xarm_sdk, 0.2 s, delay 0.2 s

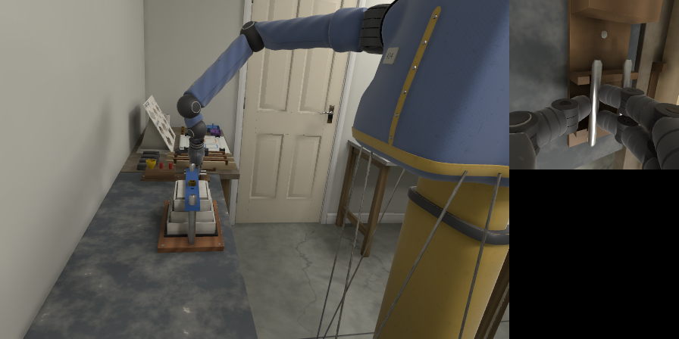R 605 -665 39, -2 -50 -87, -2 -87 50, 5, tips 0 -14 176, 15 13 177, -15 13 178. Camera 671 725 551, -22 -92 -33, -97 20 9
arm.set_servo_cartesian([605.4, -664.7, 38.8, 150.1, 0.4, -1.4])
arm.set_gripper_position(26)
arm.move_thumb(0.0, -14.0, 176.0)
arm.move_index(15.2, 13.2, 177.5)
arm.move_middle(-15.2, 13.1, 177.6)

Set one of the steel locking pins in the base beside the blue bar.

arm.set_servo_cartesian([611.7, -647.5, 79.0, 150.1, 0.4, -1.4])
arm.set_gripper_position(0)
arm.move_thumb(0.0, -0.2, 169.8)
arm.move_index(15.2, 3.5, 173.2)
arm.move_middle(-15.2, 2.7, 173.3)
